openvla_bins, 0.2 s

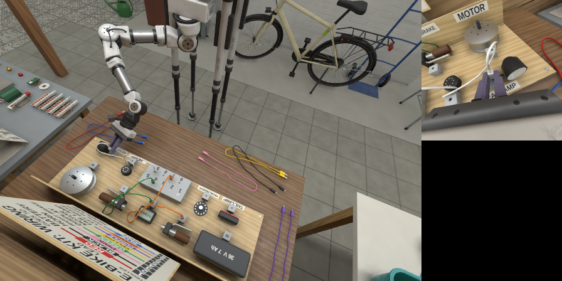R -458 34 893, -57 82 7, -77 -56 29, 11. Base. Camera 1658, 9 -56 -83

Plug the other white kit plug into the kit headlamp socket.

129 129 131 128 128 128 0 128 128 128
